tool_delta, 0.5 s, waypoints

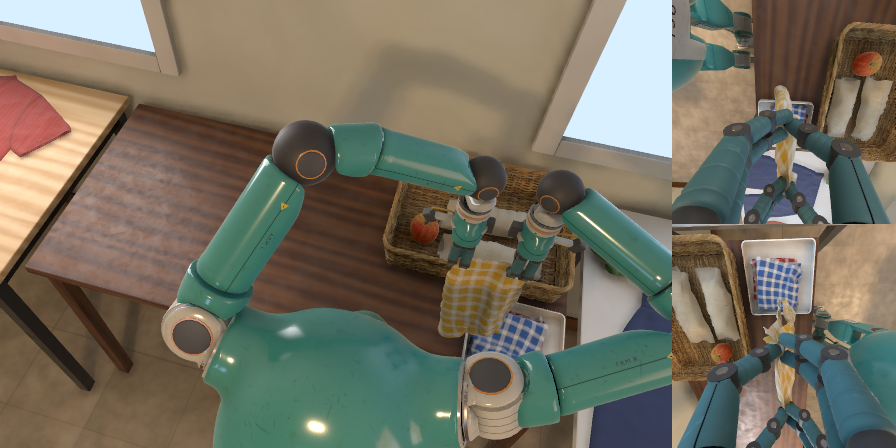R 361 945 575, -2 100 0, -25 0 -97, 0, tips 0 -12 145, 12 2 146, -12 2 147. L 251 944 601, 1 100 0, 27 0 96, 0, tips 0 11 144, 12 1 145, -12 -2 146. Base. Camera 2050, 1 81 58, 100 -2 0

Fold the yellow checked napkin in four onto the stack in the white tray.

R500500500500500500500t500506498i500497498m500496498 L501500500t500496498i500501499m500504498 B488433501
